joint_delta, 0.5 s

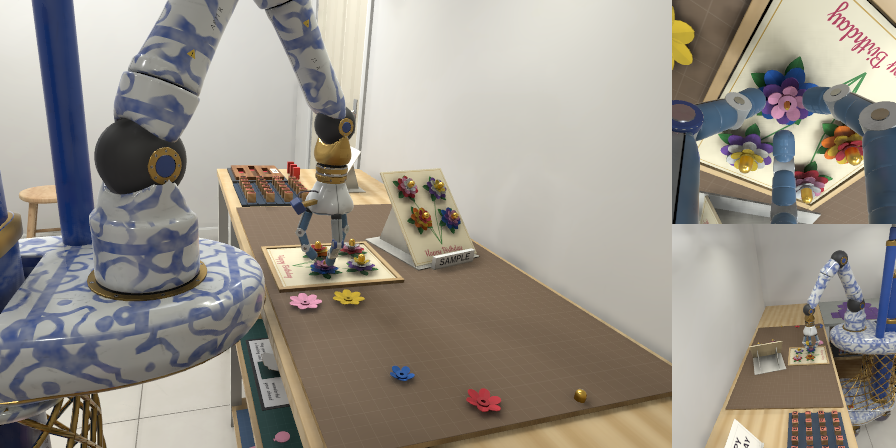R joints -37 21 -11 130 8 30 -77, 368 153 56, 0 0 -100, -10 100 0, 32, tips 0 -24 146, 21 12 147, -21 12 146. Torso joints 511. Base. Camera 129 -652 402, 29 90 -32, 96 -28 7

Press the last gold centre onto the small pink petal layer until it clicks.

R581470468469495561453493t500501501i496498500m502499500 B500500500
